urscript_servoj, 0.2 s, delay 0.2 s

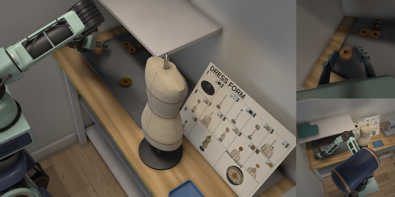R joints 0 75 44 103 27 -41 116, 572 382 57, 60 40 -70, 56 -83 0, 66. Torso joints 442. Base. Camera 22 -837 1168, 38 54 -75, 83 -56 1
servoj([-0.0072, 1.3142, 0.7736, 1.7912, 0.4664, -0.7134, 2.0169])
rq_move(133)
set_torso([0.442])
set_base([0.000, 0.000, 0.0000])

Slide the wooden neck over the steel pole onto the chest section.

servoj([-0.0184, 1.3533, 0.7649, 1.7488, 0.4458, -0.7039, 2.0143])
